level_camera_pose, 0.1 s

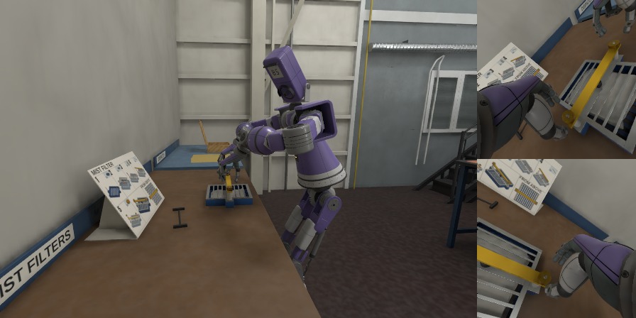R -65 320 1394, 0 100 1, -100 0 6, 50, tips 15 14 124, 24 79 125, 6 80 126, -10 40 66. L -43 319 1112, 0 100 0, 92 0 -40, 51, tips 15 -14 124, 24 -80 126, 6 -79 125, -10 -40 66. Base. Camera 465, 0 19 98, 100 0 0
R484580598500600501400500506050t500500500i500500500m500500500r500500500 L489580528500600500592500460051t500500500i500500500m500500500r500500500 B500500500

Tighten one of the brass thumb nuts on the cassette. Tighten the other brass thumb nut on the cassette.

R483572604500600501400500494051m500500499r500501500 L490572523500600500586499449051
